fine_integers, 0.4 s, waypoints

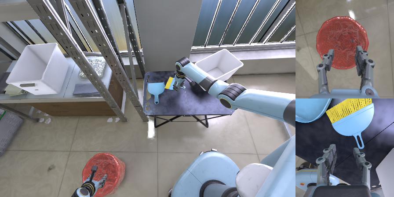R 602 -343 428, -4 4 -100, 1 -100 -4, 46. L 548 411 398, 30 -17 -94, -84 -51 -18, 55. Camera 310 131 1287, 40 -26 -88, -69 -72 -9
60209,-34327,42753,-31027,-101,604,4598,54796,41135,39779,-26727,15542,-5544,5534

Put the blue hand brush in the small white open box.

60413,-38113,42607,-31168,-4005,0,4599,54217,40805,40956,-26750,15577,-5553,5534
